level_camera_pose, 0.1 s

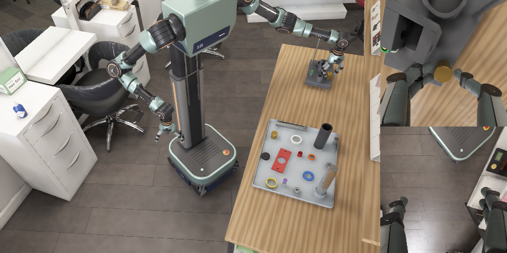R -194 1312 1010, 0 100 0, 100 0 -3, 126, tips 0 -75 146, 12 74 147, -12 74 147. L 763 1215 1388, 0 100 0, 100 0 3, 35, tips 0 27 146, 12 -25 147, -12 -25 147. Base. Camera 2129, -5 77 64, 100 6 0
R452828503500600500600500497126t500500500i500500500m500500500 L691804597500600500600500503035t500500500i500500500m500500500 B500500500

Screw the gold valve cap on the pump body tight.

L691804597500600500596500529035t500499500
